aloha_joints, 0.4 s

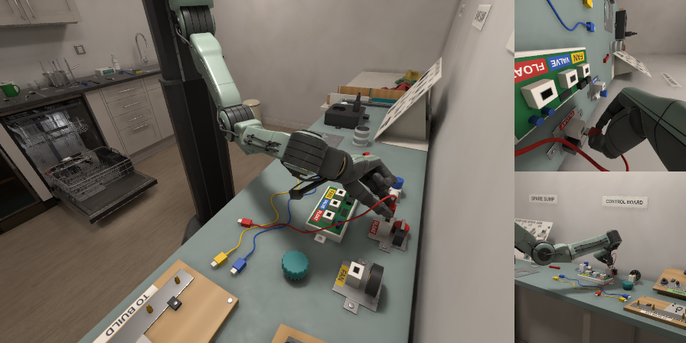R joints 6 45 60 57 -87 -136, 824 115 81, 70 35 -62, -47 88 -4, 6, tips 24 38 149, 21 72 150, 8 54 76, -14 51 67. Torso joints 612. Base. Camera 1008 -336 459, -72 42 -56, 54 84 -6
[0.104, 0.791, 1.053, 0.991, -1.526, -2.382, 0.05, 0.024, 0.038, 0.149, 0.021, 0.072, 0.150, 0.008, 0.054, 0.076, -0.014, 0.051, 0.067, 0.612, 0.000, 0.000, 0.000]

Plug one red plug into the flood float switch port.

[0.101, 0.802, 1.009, 0.989, -1.519, -2.424, 0.00, 0.023, 0.048, 0.146, 0.023, 0.061, 0.146, 0.008, 0.053, 0.076, -0.014, 0.051, 0.068, 0.612, 0.000, 0.000, 0.001]
